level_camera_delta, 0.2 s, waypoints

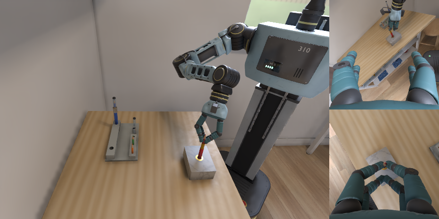R 176 421 459, -21 87 -44, -91 -2 41, 0, tips 18 -6 129, 19 9 131, -19 5 129, -19 -4 129. L 474 232 311, -81 57 16, 46 43 78, 112, tips 19 66 131, 19 -66 131, -19 -66 131, -19 66 131. Base. Camera 551, 4 56 83, 100 -8 0

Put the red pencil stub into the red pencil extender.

R500499500500500500500t500530479i500454455m500459460r500541458 L500500501500500500500 B500500500
